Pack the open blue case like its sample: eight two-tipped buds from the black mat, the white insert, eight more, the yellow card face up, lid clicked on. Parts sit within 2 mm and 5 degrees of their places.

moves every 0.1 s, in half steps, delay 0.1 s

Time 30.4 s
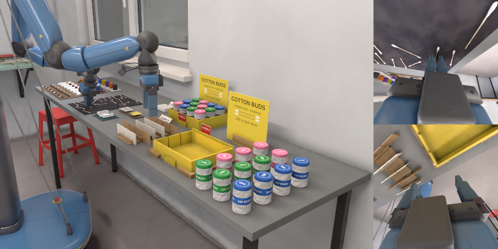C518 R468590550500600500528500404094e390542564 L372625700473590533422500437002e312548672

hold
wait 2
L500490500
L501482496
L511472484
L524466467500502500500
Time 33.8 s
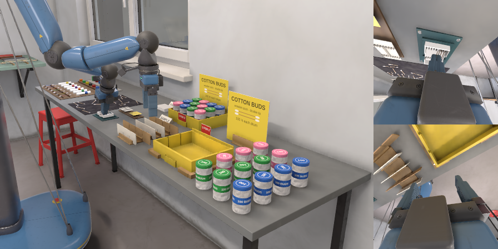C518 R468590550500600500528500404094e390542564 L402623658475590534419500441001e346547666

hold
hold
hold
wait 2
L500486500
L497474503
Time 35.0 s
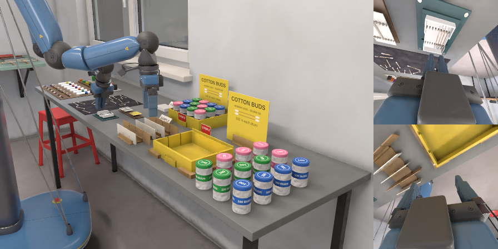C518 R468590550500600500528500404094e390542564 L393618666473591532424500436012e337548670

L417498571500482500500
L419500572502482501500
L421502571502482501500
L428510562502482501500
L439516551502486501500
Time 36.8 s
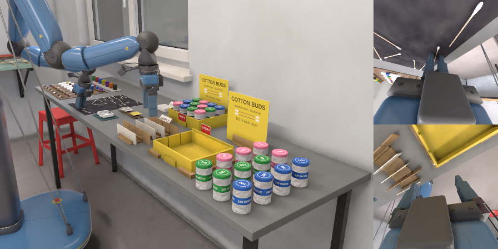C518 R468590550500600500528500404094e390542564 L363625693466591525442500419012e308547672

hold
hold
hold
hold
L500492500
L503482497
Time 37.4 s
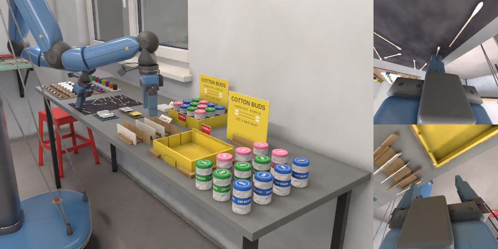C518 R468590550500600500528500404094e390542564 L363625693466591525442500419001e308547672

L515472486500504500500
L533466474500508500500
L554472457500512500500
L569484443499516502500
L579494436499518502500
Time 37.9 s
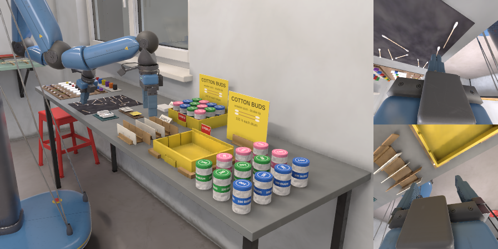C518 R468589550500600500528500404094e390542564 L372618685468591527436500423001e311547674

L585498431500518500500
L585500429500518500500
L583502430498518499500
L572504440498518499500
L560506451498514499500
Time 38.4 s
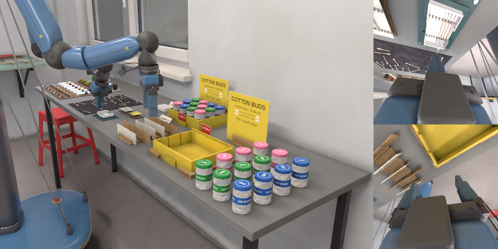C518 R468590550500600500528500404094e390542564 L395618666473590533423500436001e334549672

L544506465498510499500
L525504480
L510502493501502498500
hold
L500500500
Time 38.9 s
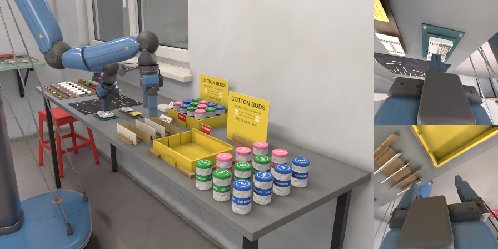C518 R468590550500600500528500404094e390542564 L403619659475590535419500441001e345547667

hold
hold
L500504500
L498510499
L498514499
L500516500
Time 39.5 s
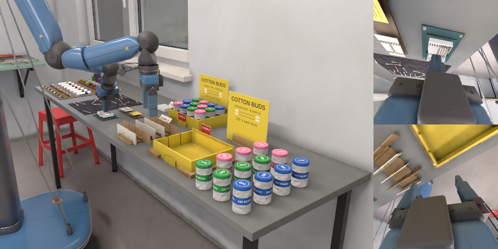C518 R468590550500600500528500404094e390542564 L403621659475591535419500441001e345547667

L500512500
L500506500
hold
hold
hold
L500500500498500501512
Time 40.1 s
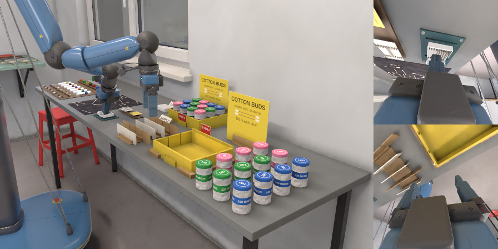C518 R468590550500600500528500404094e390542564 L403623659475591535419501441001e346547666

hold
L500500500500500500500
hold
hold
hold
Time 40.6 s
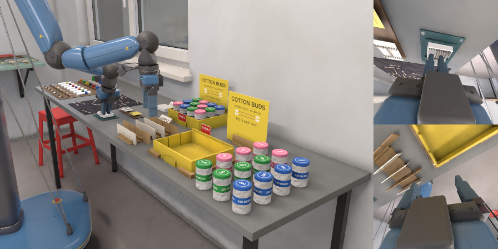C518 R468590550500600500528500404094e390542564 L403623659475591534419500441012e347546666

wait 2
L499486502
L499474504500498500500
L494476515500490500500
L487486532500480500500
L478492554500466500500
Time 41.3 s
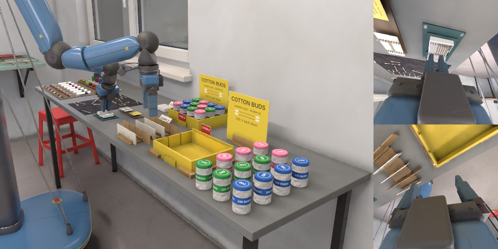C518 R468590550500600500528500404094e390542564 L403619661474591533421500439012e345547667

L471496571500456500500
L466498580502450501500
L465498584502448501500
L467498584500448500500
L467500584500446500500
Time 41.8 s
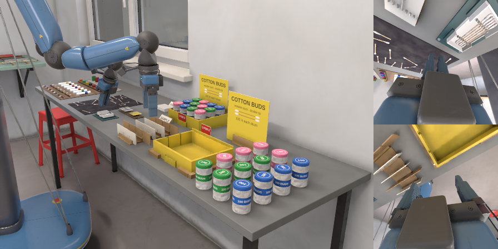C518 R468590550500600500528500404094e390542564 L395618680463591520453500412012e339548673

L470500583502446501500
L470504583502448501500
L472510573502454501500
L478516560502462501500
L488518542502474501500
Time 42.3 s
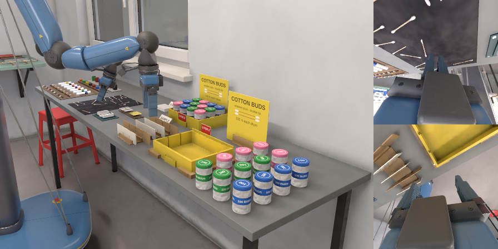C518 R468590550500600500528500404094e390542564 L387619702458591499501499400012e338548677

L493518525502484501500
L497518512
L499516504
L502512501
hold
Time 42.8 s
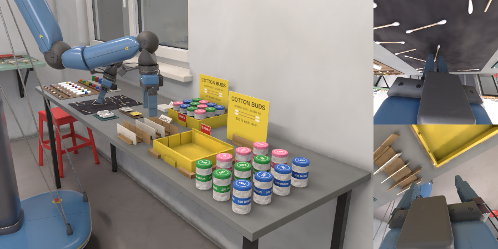C518 R468590550500600500528500404094e390542564 L384624709458591494515500401012e340548680

L500502500
hold
hold
hold
L500500500500500500487
hold
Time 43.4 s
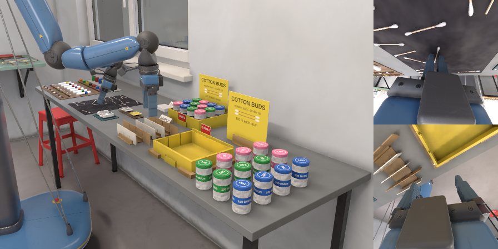C518 R468590550500600500528500404094e390542564 L385625709458591494515500401012e340548680

hold
hold
hold
hold
L500490500
L501482496
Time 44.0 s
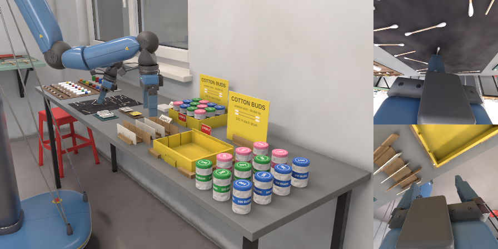C518 R468590550500600500528500404094e390542564 L385625709458591494515500401001e340548680

L504474485500510500500
L511468468500520500500
L520472447500532500500
L526482433500544500500
L531492424500550500500
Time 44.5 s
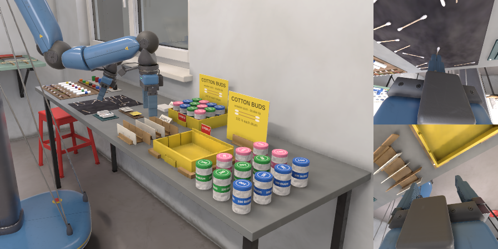C518 R468590550500600500528500404094e390542564 L387619702458591500500500400001e338548677

L534498418498554499500
L535500416498554501500
L535500416500554500500
L535502416500554500500
L535504416498552499500
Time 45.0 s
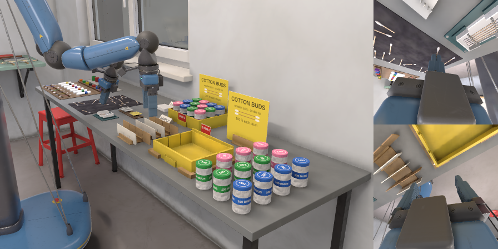C518 R468590550500600500528500404094e390542564 L396617679463590522451501413001e340548673

L532504426498546499500
L528506439498538499500
L521508458498526499500
L511506476498516499500
L505504489
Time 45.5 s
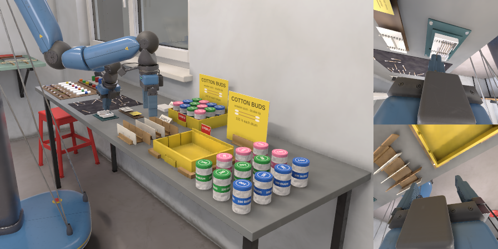C518 R468590550500600500528500404094e390542564 L404619661474590534421501439001e346547667

L501500496500502500500
hold
hold
L499506502
L499510502
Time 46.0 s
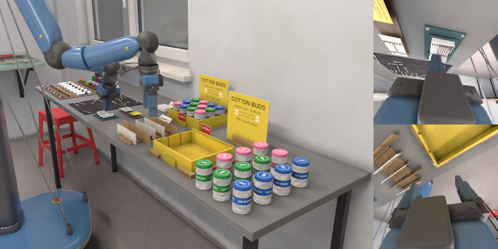C518 R468590550500600500528500404094e390542564 L404619660476591535419501441001e346547667

L500512500
L500514500
L498510499
L500504500
L500502500
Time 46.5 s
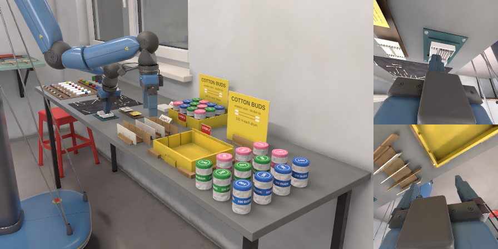C518 R468590550500600500528500404094e390542564 L404623660475591535419500441001e347546666

hold
hold
L500500500499500502512
hold
hold
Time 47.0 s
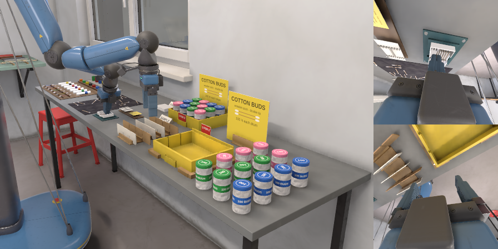C518 R468590550500600500528500404094e390542564 L404623660475590534419500441002e347546666

hold
hold
hold
L500486500
L499474502500498500500
L500478513500488500500
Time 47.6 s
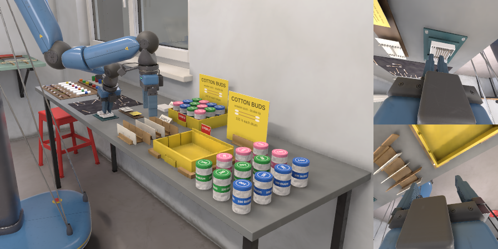C518 R468590550500600500528500404094e390542564 L405621660475591534419500441012e347546666

L503488526500476500500
L505494541500462500500
L508496552500450500500
L510498559500442500500
L511498564501440498500
